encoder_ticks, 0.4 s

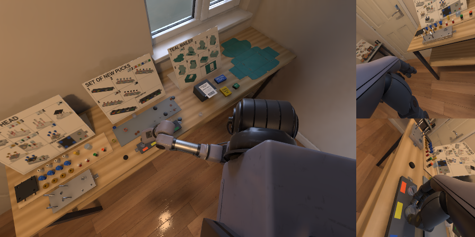R joints -14 3 106 10 -53 -37, 406 -280 35, 14 -24 -96, 87 49 0, 19, tips 15 31 124, 22 64 125, 5 64 125, -12 43 55, -28 40 51. L joints -29 19 141 8 -74 16, 320 310 187, 0 0 -100, -100 0 0, 96, tips 15 12 123, 26 -105 124, 5 -106 125, -16 -106 122, -40 -102 103. Torso joints 612. Base. Camera 176 -61 865, 11 -43 -89, -97 -25 0
1887,2077,3257,2158,1447,1632,19,15,31,124,22,64,125,5,64,125,-12,43,55,-28,40,51,1721,2269,3649,2141,1207,2225,96,15,12,123,26,-105,124,5,-106,125,-16,-106,122,-40,-102,103,612,0,0,2048

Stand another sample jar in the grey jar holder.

1908,2125,3242,2265,1403,1660,4,15,41,121,22,59,124,5,59,123,-12,43,56,-27,40,51,1721,2271,3648,2142,1208,2227,96,15,12,123,26,-105,124,5,-106,125,-16,-106,122,-40,-102,103,612,0,0,2048
